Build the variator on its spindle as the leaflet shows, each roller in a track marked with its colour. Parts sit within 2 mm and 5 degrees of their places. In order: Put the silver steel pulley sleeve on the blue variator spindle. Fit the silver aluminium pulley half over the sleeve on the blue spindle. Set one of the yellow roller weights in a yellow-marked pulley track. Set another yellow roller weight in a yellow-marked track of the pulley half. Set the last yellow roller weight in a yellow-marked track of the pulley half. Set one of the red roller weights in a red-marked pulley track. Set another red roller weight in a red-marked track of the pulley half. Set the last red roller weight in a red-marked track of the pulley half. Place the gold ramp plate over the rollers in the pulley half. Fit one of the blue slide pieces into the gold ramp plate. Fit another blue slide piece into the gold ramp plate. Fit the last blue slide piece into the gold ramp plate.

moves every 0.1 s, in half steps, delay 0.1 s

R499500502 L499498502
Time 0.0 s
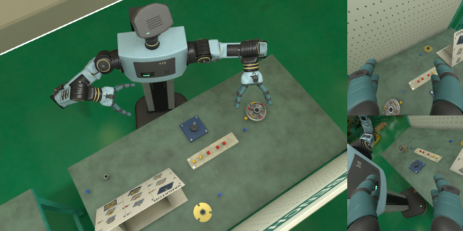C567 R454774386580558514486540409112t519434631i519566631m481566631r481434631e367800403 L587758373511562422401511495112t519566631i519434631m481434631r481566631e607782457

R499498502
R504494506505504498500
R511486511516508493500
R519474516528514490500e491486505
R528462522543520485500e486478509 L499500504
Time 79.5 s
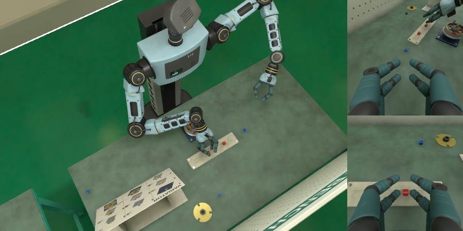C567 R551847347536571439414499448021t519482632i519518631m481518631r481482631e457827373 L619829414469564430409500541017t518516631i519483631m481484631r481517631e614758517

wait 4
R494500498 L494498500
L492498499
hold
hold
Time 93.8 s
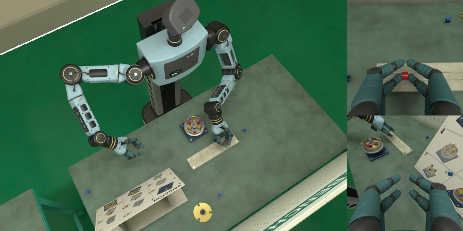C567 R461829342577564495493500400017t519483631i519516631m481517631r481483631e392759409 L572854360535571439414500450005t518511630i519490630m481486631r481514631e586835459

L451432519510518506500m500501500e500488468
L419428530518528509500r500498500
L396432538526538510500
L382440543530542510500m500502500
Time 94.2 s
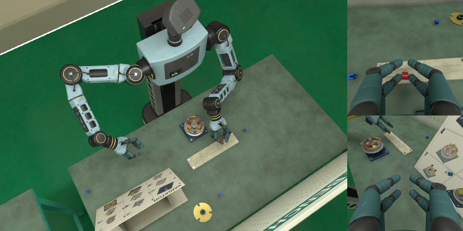C567 R461829342577564495493500400017t519483631i519516631m481517631r481483631e392759409 L565844362529575440410500457009t518513631i519487631m481486631r481514632e586834455

L377448544530544510500r500498499
L377460544531544508500e450484441
L384472542529542507500e451484446
L406492536526534504500r500498499
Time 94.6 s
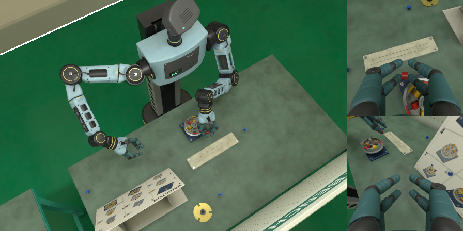C567 R461829342577564495493500400017t519483631i519516631m481517631r481483631e392759409 L545836369511585448402500480009t518513631i519487631m481486632r481514632e579832446

L438514525518522503500m500503499
R500498504 L468524515510512502500
L486520507
hold
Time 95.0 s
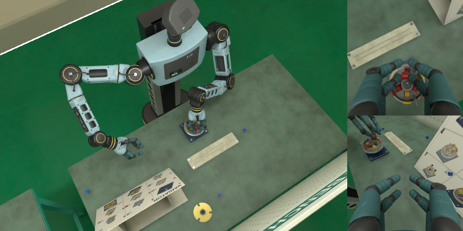C567 R461829342577564495493500400017t519483631i519516631m481517631r481483631e392759409 L532836373502590458400500495009t518513631i519487631m481486632r481514631e574831442

Lr500497499
Lm500503499
Lm500503498
hold
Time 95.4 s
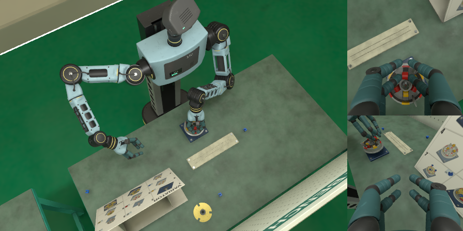C567 R461829343577564495493500400017t519483631i519516631m481517631r481483631e392759409 L532838374502591458400500496009t518513631i519487631m481486632r481514631e574832443

Lm500503498
hold
hold
Lm500503499
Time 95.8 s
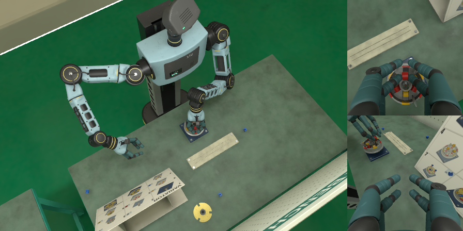C567 R461829343577564495493500400017t519483631i519516631m481517631r481483631e392759409 L532838374502591458400500496009t518513631i519487631m481486631r481514631e574832443

L501504503
L499516504r500497498
L497528503
L497532503m500503500
L499528504r500496499
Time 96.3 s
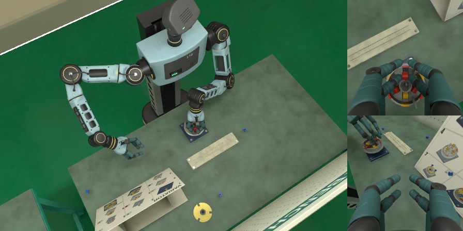C567 R461829343577564495493500400017t519483631i519516631m481517631r481483631e392759409 L532840374502591458400500496009t518513631i519487631m481486631r481514631e574832444

hold
Lm500504499
hold
hold
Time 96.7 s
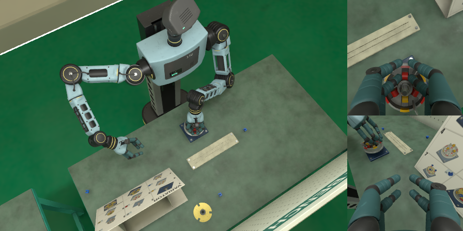C567 R461829343577564495493500400017t519483631i519516631m481517631r481483631e392759409 L531843374502591458400500496009t518513631i519487631m481486631r481513631e574833445

hold
Lt500504500i500496500m500500499r500500499
Lr500501500
Lm500499499
Lr500501500
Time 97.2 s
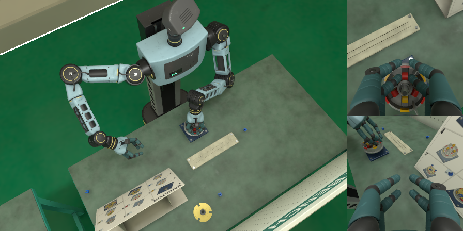C567 R461829343577564495493500400017t519483631i519516631m481517631r481483631e392759409 L531843374502591458400500496014t518515631i519485631m481486631r481514631e574833446

Lr500501500
Lm500499500r500502500
Lm500498500
hold
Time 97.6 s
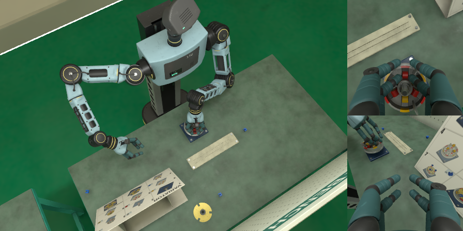C567 R461829343577564495493500400017t519483631i519516631m481517631r481483631e392759409 L531843374502591458400500496017t518517631i519484631m481485630r481515631e574833446

hold
R501496498t500499500i500501500m500501500r500499500 L499496502
R500480483t500491500i500509500m500509500r500491500e499512493 L501476503
R498460461e498520484 L502454501
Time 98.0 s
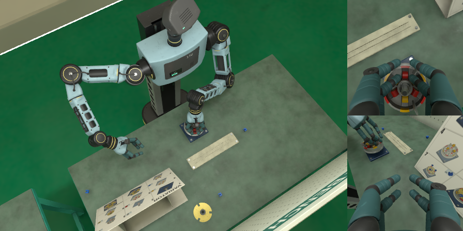C567 R461828343577564495493500400017t519483631i519516631m481517631r481483631e392759409 L531843374502591458400500496017t518517631i519484631m481484630r481516631e574833445

R499434433500502500500i500508500 L508440501
R503414411500506500500 L520438499496502500500
R516398396500516500500 L553448496492508499500
R531390394499526497500 L589460493487514499500
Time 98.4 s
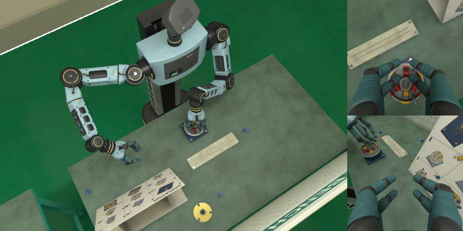C567 R460820333576564494492501400034t519475631i519525631m481525631r481475631e392762405 L532835373501591458400500496017t518517631i519484631m481483631r481516631e574831442

R548386396498536495500 L620470490483518500500e584494542
R561386402496544494500 L637478490480520501500
R572390406496552494500 L644482501478522500500
R579392409494558493500 L642486516478524502500
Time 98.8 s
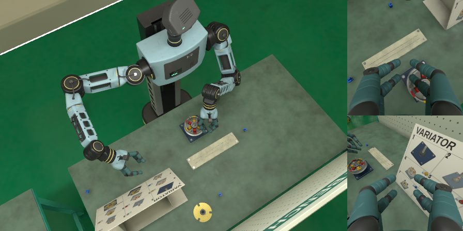C567 R467802315575564482476501403035t519474631i519526631m481526631r481474631e395764395 L549829371497587450400499506017t518517631i519483631m481483631r481516631e585830447

R593402412494560493500 L634490536478524502500
R605410415492562493500 L625494554478522502500
R619424418493564491500 L613498567478522502500
R627438419491568490500 L604502574480520503500
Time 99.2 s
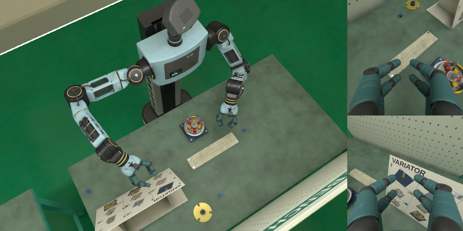C567 R481786299566562458447500415035t519474631i519526631m481526631r481474631e400768382 L572828375488579441402499519017t518517631i519483631m481483631r481516631e598830466

R636454425490570492500 L595504581481520503500
R646466431488568493500 L587504584483518506500
R656482444489566496500e680532406 L581504588483518506500
R659500453489562496500e683514429 L575506588485516505500
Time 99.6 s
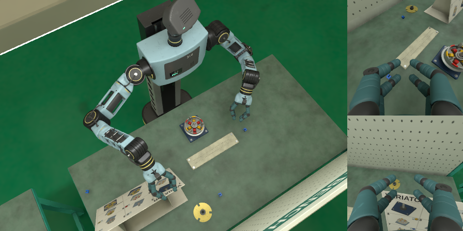C567 R501778285549559435420501440035t519474631i519526631m481526631r481474631e422785361 L588828387479572434405500531017t518517631i519483631m481483631r481516631e602828489

R651522461488556497500e676506452 L564508582488516504500
R640544468487550499500e666506474 L554508571490512504500
R618570474489542500500e639512491 L533506548494508504500
R594592480491534501500 L516504526
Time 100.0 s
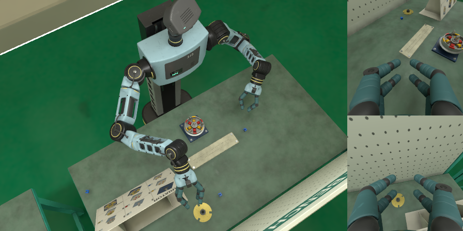C567 R526781276526555421405501470035t519474631i519526631m481526631r481474631e451786351 L599828401471565430408501539017t518517631i519483631m481483631r481516631e598826506

R566608485493524501500
R542618491494516500500
R522620498496508500500
R510622502e504544512
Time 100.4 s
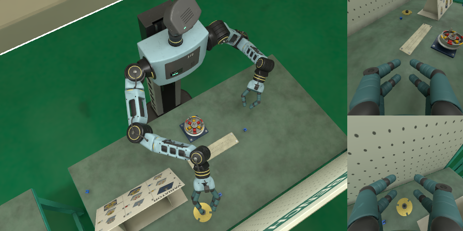C567 R539797273512553416401500486035t519474631i519526631m481526631r481474631e466791352 L602829404469564430409500541017t518517631i519483631m481483631r481516631e596826508

R501620503
R497618501
R497618503
R499616504
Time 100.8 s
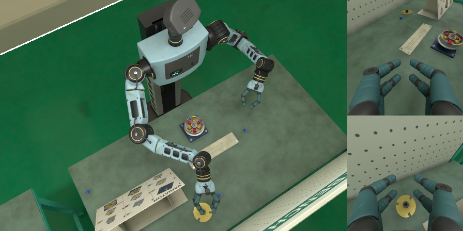C567 R540817272510552415401500488035t519474631i519526631m481526631r481474631e467798354 L602829404469564430409500541017t518517631i519483631m481483631r481516631e596826508

R499616504e513554527
R499612504e521560534
R497598503e523558535
R497580503
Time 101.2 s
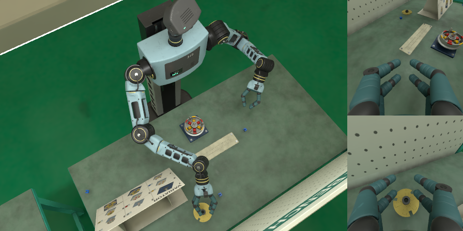C567 R540837272511552415401500487035t519474631i519526631m481526631r481474631e468807358 L602829404469564430409500541017t518517631i519483631m481483631r481516631e596826508

R497550503
hold
hold
hold
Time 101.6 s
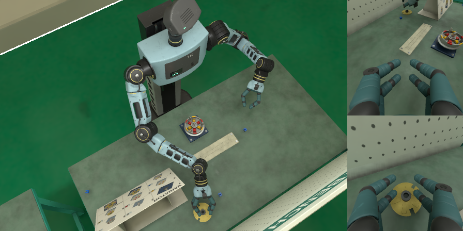C567 R540847272511552415401500487035t519474631i519526631m481526631r481474631e470813362 L602829404469564430409500541017t518517631i519483631m481483631r481516631e596826508

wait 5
R496498500 L496498500
hold
hold
L497500501
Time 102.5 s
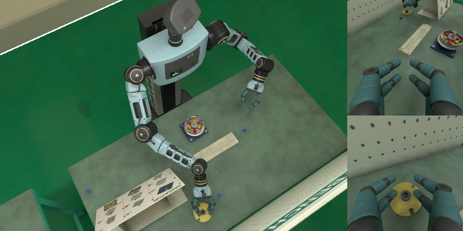C567 R540847272511552415401500487035t519474631i519526631m481526631r481474631e470813362 L601829404469564430409500541017t518517631i519483631m481483631r481516631e596826508

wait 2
R497518497
R497538492e522514515
R497550492e527518519
R496546494e526518521
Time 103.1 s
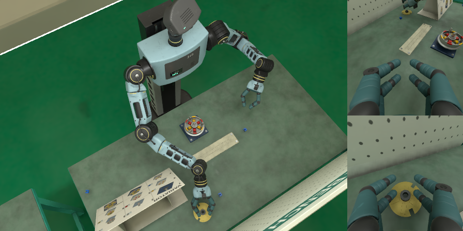C567 R540850272511552415401500487035t519474631i519526631m481526631r481474631e471813362 L601829404469564430409500541017t518517631i519483631m481483631r481516631e596826508

R496532499
hold
hold
R497504503
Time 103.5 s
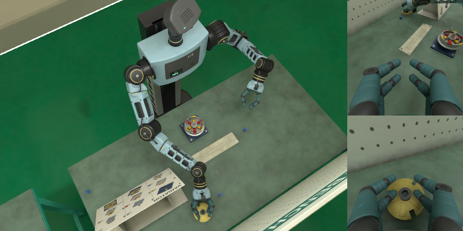C567 R540855271511552415401500487035t519474631i519526631m481526631r481474631e474816365 L601829404469564430409500541017t518517631i519483631m481483631r481516631e596826508

hold
hold
Rt500505500i500494500m500495500r500505500
hold
Rt500505500
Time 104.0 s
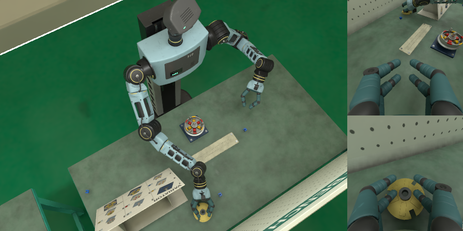C567 R540855271511551415401500487031t519476631i519524631m481525631r481475631e474816365 L601829404469564430409500541017t518517631i519483631m481483631r481516631e596826508

Rt500506500i500494500m500495500r500505500
Rt500505500i500494500m500495500r500505500
Rt500505500m500499500r500506500
Rt500506500i500494500r500506500
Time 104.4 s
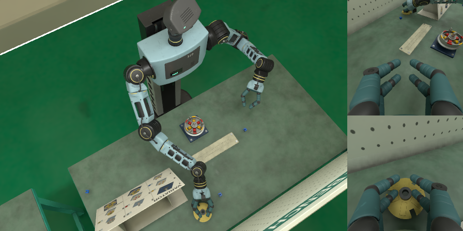C567 R540855271511551415401500487018t519483631i519517631m481521632r481477632e474816365 L601829404469564430409500541017t518517631i519483631m481483631r481516631e596826508

Rt500505500i500494500r500506500
Rt500506500i500494500r500507500
Rt500506500i500494500r500507499
Rt500506500i500494500r500508499
